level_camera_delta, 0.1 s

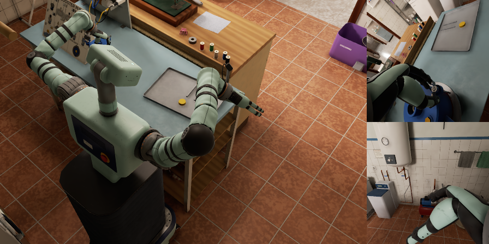R 259 958 840, 58 71 40, 59 -2 -81, 81, tips 13 -10 103, 18 89 104, 3 90 105. L -410 1192 1422, -16 98 -8, -87 -18 -46, 25, tips 13 -20 105, 20 -59 106, 6 -58 105. Base. Camera 1438, 1 79 62, 100 -1 0

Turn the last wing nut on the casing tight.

R500500499i500500500 L500500498500558499499t500500500i501500500 B500500500
